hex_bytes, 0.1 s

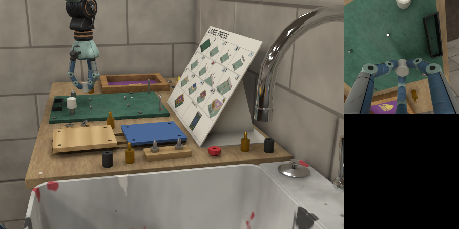R -283 314 1305, 0 100 0, -78 0 63, 22, tips 0 -17 146, 17 10 146, -17 10 146. Base. Camera 391, 0 30 95, 100 -1 0

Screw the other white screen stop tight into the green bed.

7B58BD7EB7F98075A8F28800800800800800800800800800800800800
